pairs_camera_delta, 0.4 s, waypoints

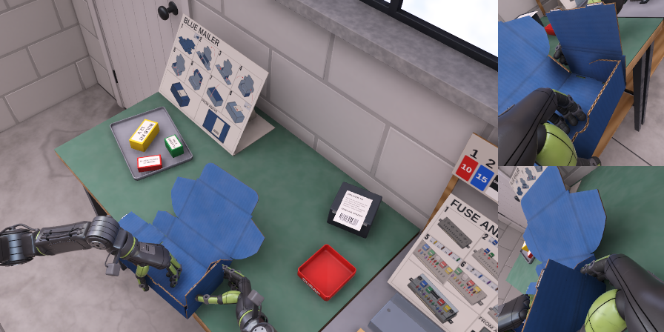R -91 292 1168, -89 -15 43, 45 -44 78, 96, tips 16 -10 123, 21 104 125, 4 104 126, -11 109 120, -28 103 103. L -232 308 1225, 4 82 58, -97 16 -16, 53, tips 16 -10 124, 21 -78 125, 4 -78 124, -12 -71 120, -28 -76 109. Base. Camera 2012, 0 -64 -77

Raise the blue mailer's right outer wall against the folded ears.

R: position x=+27 y=+12 z=-6 rotation rx=+1.2 ry=+9.4 rz=-5.2 grip=-2 thumb thumb_x=+1 thumb_y=+5 thumb_z=+1 index index_x=+0 index_y=-1 index_z=+0 middle middle_x=+0 middle_y=+0 middle_z=-1 ring ring_x=-2 ring_y=-11 ring_z=+3 little little_x=+0 little_y=+0 little_z=+0 | L: position x=-2 y=+8 z=+7 rotation rx=-1.5 ry=-1.1 rz=+0.6 grip=-1 thumb thumb_x=-1 thumb_y=-2 thumb_z=+0 index index_x=+0 index_y=+1 index_z=+0 middle middle_x=+0 middle_y=-1 middle_z=+1 ring ring_x=+0 ring_y=-3 ring_z=+2 | base forward=+1 left=-1 turn_left=+0.0
